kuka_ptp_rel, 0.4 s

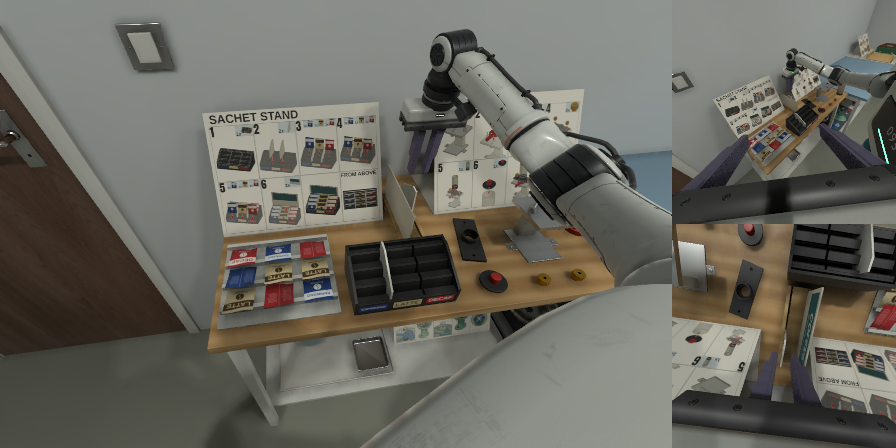R joints 60 50 -29 59 51 -102 16, 550 -543 163, 12 -6 -99, 41 91 0, 24. L joints 68 44 -12 135 -76 90 25, 333 83 462, 34 -78 -53, -90 -43 7, 128. Torso joints 397. Base. Camera 139 -44 570, 60 -39 -70, -54 -84 0

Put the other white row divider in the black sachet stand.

R: PTP_REL {A1 -4.60, A2 -0.59, A3 0.45, A4 -0.69, A5 -0.07, A6 4.71, A7 -0.03}
